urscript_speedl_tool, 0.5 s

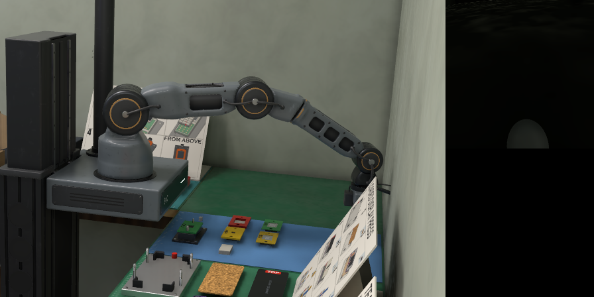R 398 653 1854, 0 100 0, -9 0 -100, 48. Base. Camera 692, 1 24 97, 100 -5 0

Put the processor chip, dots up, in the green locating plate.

speedl(in_tool([0.023, 0.000, 0.051, -0.01, 0.00, -0.02]), a=5)
rq_move(132)
set_base([0.000, 0.000, 0.000])
